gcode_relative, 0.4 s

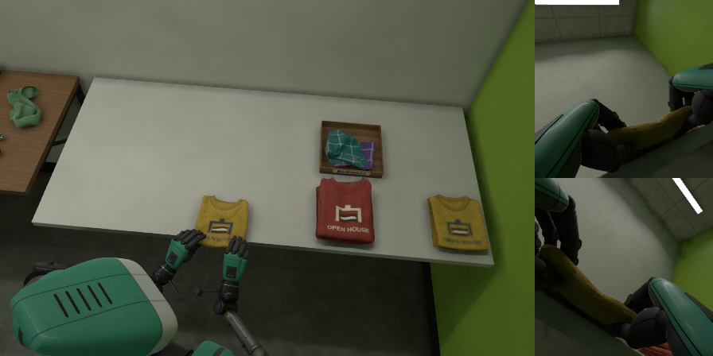R 547 -18 823, 94 23 -25, 24 6 97, 3, tips 16 36 125, 22 55 127, 2 54 127, -13 49 123, -28 49 109. L 505 92 824, 93 -29 -24, -24 3 -97, 2, tips 16 -41 122, 19 -60 125, 5 -58 125, -13 -54 121, -27 -54 109. Base. Camera -83 -395 2262, 52 22 -82, 43 -90 2

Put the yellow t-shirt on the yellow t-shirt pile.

T1 G91 G1 X13.7 Y4.0 Z47.6 A-3.3 B10.4 C-0.5 S0.0
T2 G91 G1 X13.6 Y4.9 Z48.4 A-3.8 B9.6 C-0.3 S0.0
